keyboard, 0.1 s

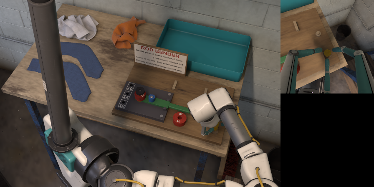R 287 1250 788, 34 87 35, 35 23 -91, 37, tips 0 -25 199, 21 13 199, -21 12 199. Camera 1330, -1 80 60, 100 1 0

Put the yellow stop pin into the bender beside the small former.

> x5 thumb 0 2 0 index -2 -1 0 middle 2 -1 0
